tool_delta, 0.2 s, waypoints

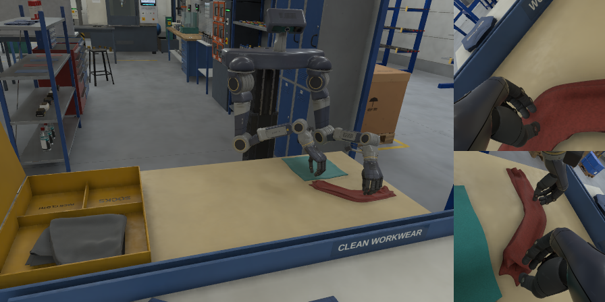R 458 739 1429, -4 100 3, 83 5 -56, 12, tips 15 33 124, 21 61 125, 4 60 126, -13 61 122, -28 63 109. L 670 773 1322, 0 100 0, 5 0 100, 14, tips 15 -33 124, 21 -63 125, 4 -61 125, -13 -57 122, -27 -59 110. Base. Camera 809, 2 41 91, 100 -4 0

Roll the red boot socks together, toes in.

R500510500497500499499t500501500i500499501m500500500r500500500l500500500 L500501476500500502526t500515500i500486500m500485501r500482500l499486501
